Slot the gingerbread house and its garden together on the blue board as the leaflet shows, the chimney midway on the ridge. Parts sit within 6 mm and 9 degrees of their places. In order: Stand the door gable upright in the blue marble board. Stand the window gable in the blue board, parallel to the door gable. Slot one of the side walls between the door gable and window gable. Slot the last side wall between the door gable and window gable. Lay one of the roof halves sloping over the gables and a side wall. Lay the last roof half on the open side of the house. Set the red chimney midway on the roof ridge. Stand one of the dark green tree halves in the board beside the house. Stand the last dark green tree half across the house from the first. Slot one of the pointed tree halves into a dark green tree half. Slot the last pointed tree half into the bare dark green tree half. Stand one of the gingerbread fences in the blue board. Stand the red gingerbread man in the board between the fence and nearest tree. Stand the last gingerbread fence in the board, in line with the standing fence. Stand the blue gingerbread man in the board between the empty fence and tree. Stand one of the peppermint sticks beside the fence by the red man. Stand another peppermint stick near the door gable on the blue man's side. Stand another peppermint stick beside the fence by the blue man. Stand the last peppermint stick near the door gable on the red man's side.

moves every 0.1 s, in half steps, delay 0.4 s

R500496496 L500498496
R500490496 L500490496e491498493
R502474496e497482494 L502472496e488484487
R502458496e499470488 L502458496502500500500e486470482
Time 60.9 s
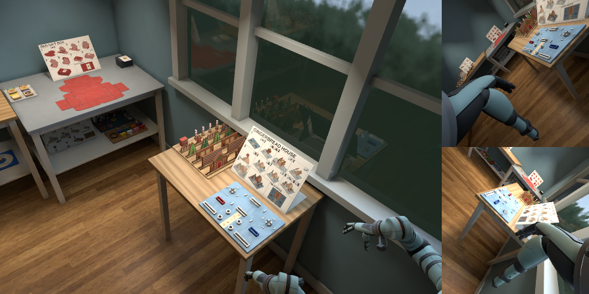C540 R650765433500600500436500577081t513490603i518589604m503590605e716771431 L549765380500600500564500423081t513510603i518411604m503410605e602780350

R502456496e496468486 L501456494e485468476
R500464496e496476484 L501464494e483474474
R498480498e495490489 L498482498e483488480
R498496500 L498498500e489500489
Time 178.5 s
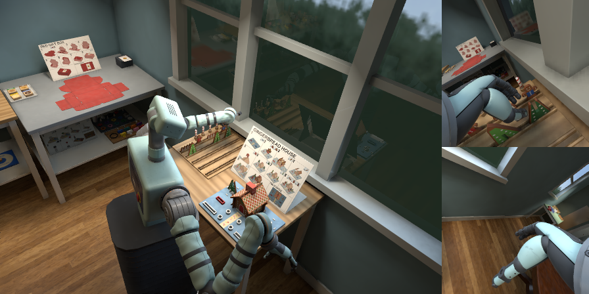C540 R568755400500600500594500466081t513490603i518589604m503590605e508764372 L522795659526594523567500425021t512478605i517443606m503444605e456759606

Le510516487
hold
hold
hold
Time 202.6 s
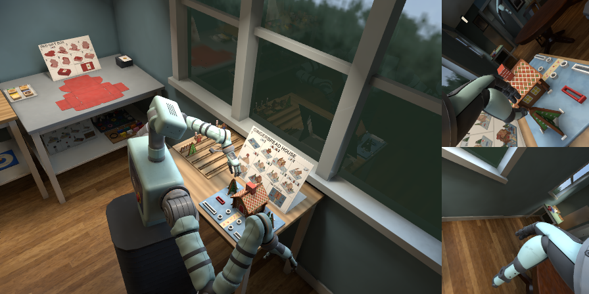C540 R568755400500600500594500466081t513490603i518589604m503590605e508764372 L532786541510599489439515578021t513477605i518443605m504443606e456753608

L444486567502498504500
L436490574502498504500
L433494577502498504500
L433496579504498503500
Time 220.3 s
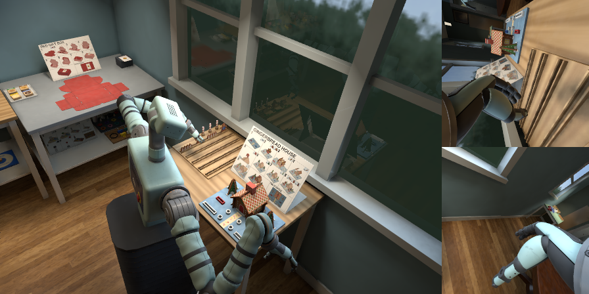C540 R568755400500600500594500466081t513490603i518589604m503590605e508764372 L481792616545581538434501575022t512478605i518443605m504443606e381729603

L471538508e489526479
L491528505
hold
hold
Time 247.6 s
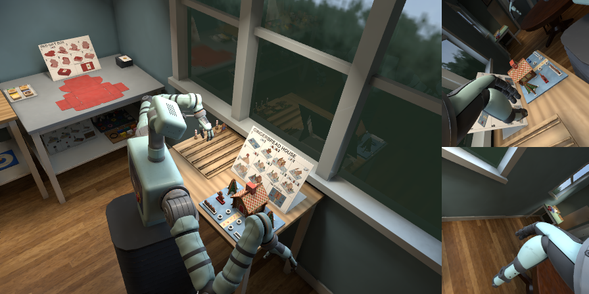C540 R567755400500600500594500466081t513490603i518589604m503590605e508764372 L493753574501600498421502561022t512478605i518443605m504443605e413734616

L475470543502462502500
L475470545502462502500
L477476543502466500500
L479484539500472500500
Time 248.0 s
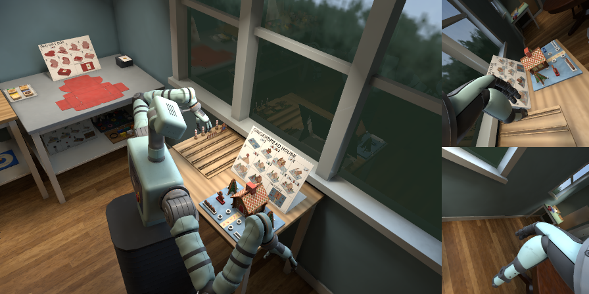C540 R568755400500600500594500466081t513490603i518589604m503590605e508764372 L489748581501600499408501539022t512478605i518443605m504443605e403728613

L487490524500484502500
hold
hold
hold
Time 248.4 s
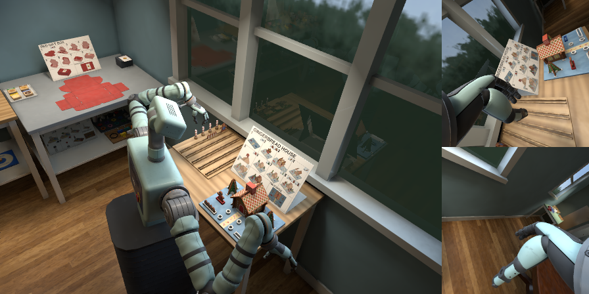C540 R567755400500600500594500466081t513490603i518589604m503590605e508764372 L484742592501600500400501510022t512478605i518443605m504443605e397729611

hold
hold
L498498498
hold
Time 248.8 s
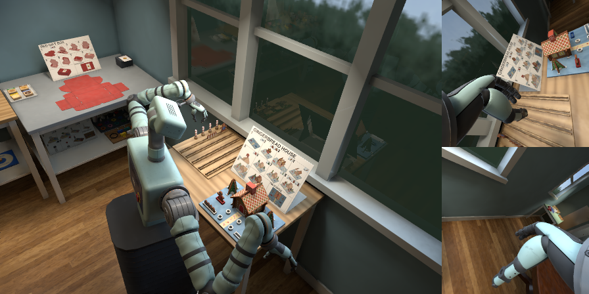C540 R567755400500600500594500466081t513490603i518589604m503590605e508764372 L483741594500600500400500505022t512478605i518443605m504443605e396729611

hold
B500501501
B497509510
B492522527
B486536543
B483544553
B482545555
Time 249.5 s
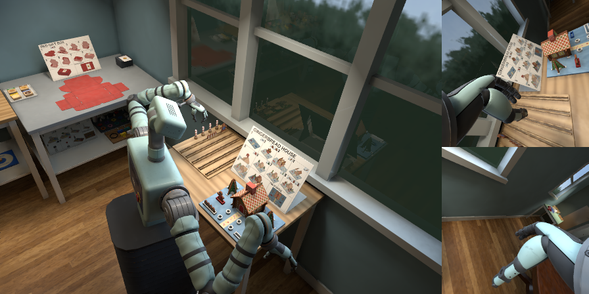C540 R567755400500600500594500466081t513490603i518589604m503590605e508764372 L483741594500600500400500505022t512478605i518443605m504443605e396729611

B484540548
B489529534
B496513516
B499506504
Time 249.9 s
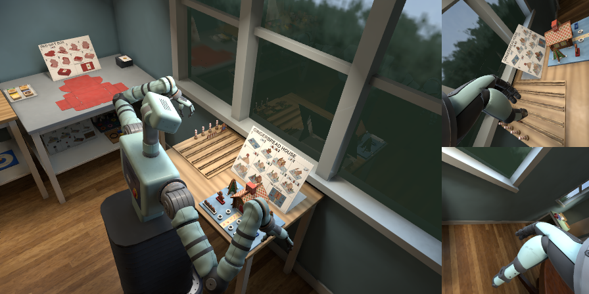C540 R566755425500600500597500477081t513490603i518589604m503590605e510763390 L459741607500600500400500494022t512478605i518443605m504443605e370731614

B500511502
B500521505
B500531508
L476504519 B499540510
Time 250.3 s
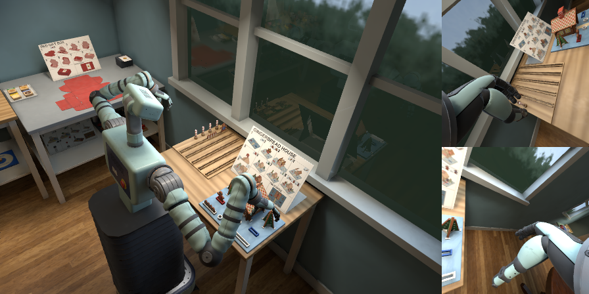C540 R558753449501600499599499487081t513490603i518589604m503590605e509764408 L433742619501600500401501483022t512478605i518443605m504443605e347728616

B498548512
B498554514
B498559516
B498563517
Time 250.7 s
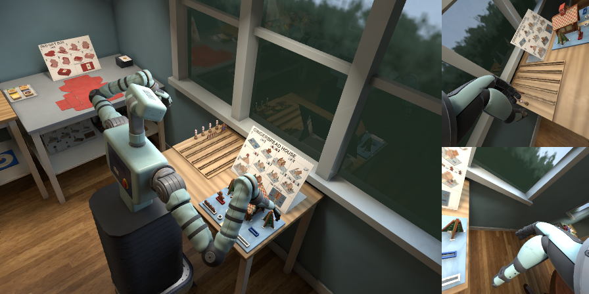C540 R560757452499600500599501489081t513490603i518589604m503590605e505763415 L433741621499600501402499482022t512478605i518443605m504443605e340730621

B498566517
B498567517
B498568518
B498567518
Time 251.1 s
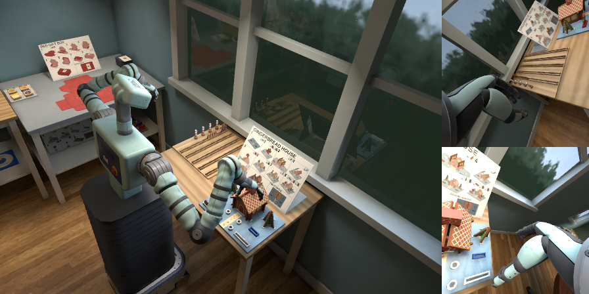C540 R545755476500600500600500493081t513490603i518589604m503590605e494764436 L411741640500600500402500478022t512478605i518443605m504443605e319729635

B498564517
B498561516
B499555514
B499549512
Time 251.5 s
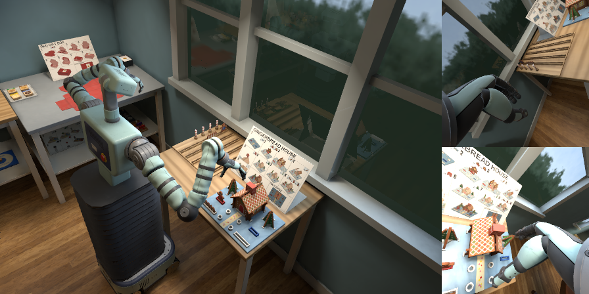C540 R525755509500600500600500499081t513490603i518589604m503590605e478764463 L381741664500600500404500472022t512478605i518443605m504443605e293729652

B499542511
B499533509
B499525507
B499516504
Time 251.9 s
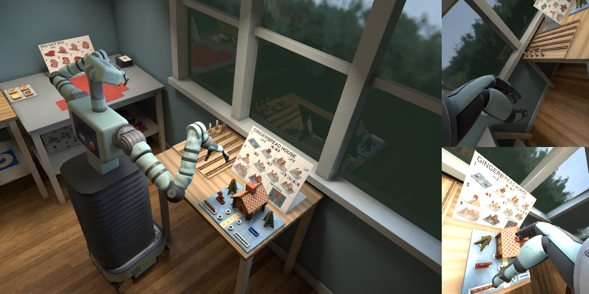C540 R506755534500600499600500503081t513490603i518589604m503590605e462764486 L355742683500600500405500468022t512478605i518443605m504443605e269729666

hold
hold
hold
hold
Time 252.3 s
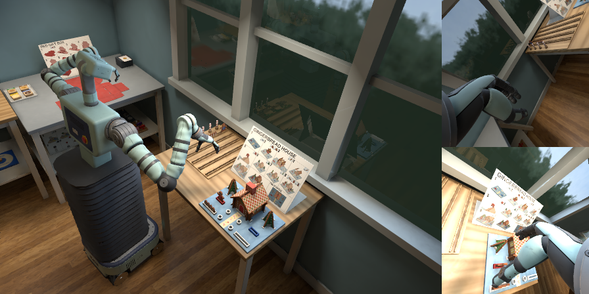C540 R496754548500600499600500506081t513490603i518589604m503590605e453764499 L341742692500600500406500465022t512478605i518443605m504443605e254729673

hold
hold
hold
hold
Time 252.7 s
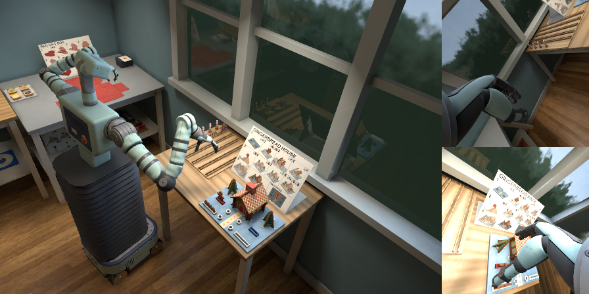C540 R495755549500600500600500506081t513490603i518589604m503590605e452764500 L340741693500600500406500465022t512478605i518443605m504443605e253729674

hold
hold
R500506498e500510502 L500506498e498502498
R498520500e502524502 L498522500e498514498
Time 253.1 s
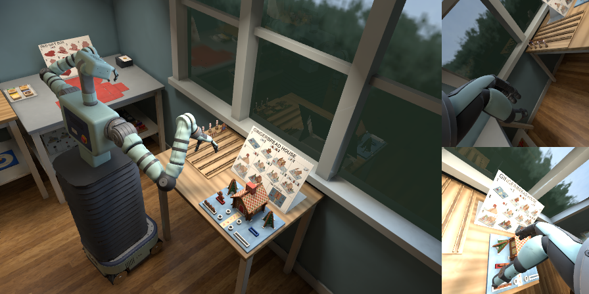C540 R495755549500600500600500506081t513490603i518589604m503590605e452764500 L339742693500600500406500465022t512478605i518443605m504443605e253729674

R498536502e504536500 L498538502e500532500
R500546502498500500500e502546500 L500548502498500500500e502546504
R502554500e497554504 L502554500e502552504
R500544498e498546502 L500542500e502546504
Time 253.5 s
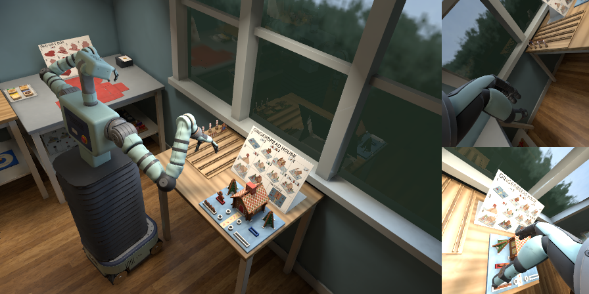C540 R495756549500600500600500506081t513490603i518589604m503590605e452765500 L340742693500600500406500465022t512478605i518443605m504443605e253729673

R498538498e502540500 L498536498e502546504
R498538498e502540500 L498538496e502548504
R498536498e502538500 L498538498e505548505
R498534498e504536500 L498534498e505544505
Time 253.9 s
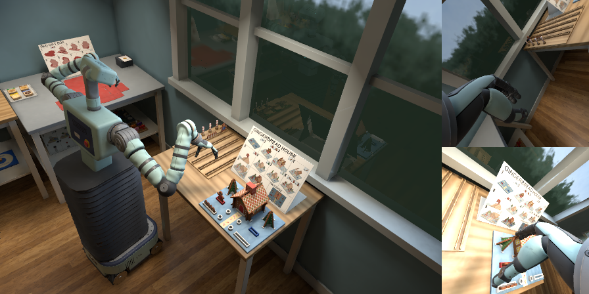C540 R495767550500600499600500506081t513490603i518589604m503590605e451775501 L340753693499600499406499465022t512478605i518443605m504443605e253739674

R500536498e504540500 L498536498e504548503
R498532498e504536498 L498534496e505548505
R496520497502500500500e505524495 L498520496502500500500e505540505
L496504497
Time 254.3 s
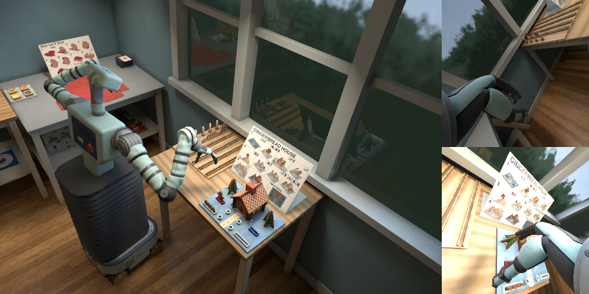C540 R495776550500600499600500507081t513490603i518589604m503590605e452784501 L340762693499600499406499465022t512478605i518443605m504443605e253749674

R498498496 L496496497
hold
hold
hold
